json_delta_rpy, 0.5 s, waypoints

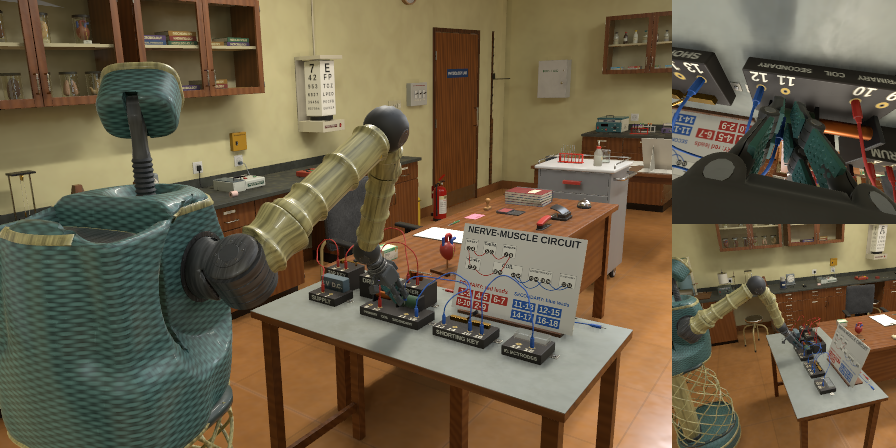R 837 -291 104, 53 -26 -80, 44 90 0, 11. Base. Camera -907 -936 817, 87 43 -24, 44 -90 -4

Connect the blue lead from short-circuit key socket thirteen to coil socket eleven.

{"arm": {"position": {"x": 1.1, "y": -4.4, "z": -34.1}, "rotation": {"roll": 0.4, "pitch": -0.4, "yaw": 0.0}, "grip": 0.05}, "base": {"forward": -0.1, "left": 0.0, "turn_left": 0.0}}
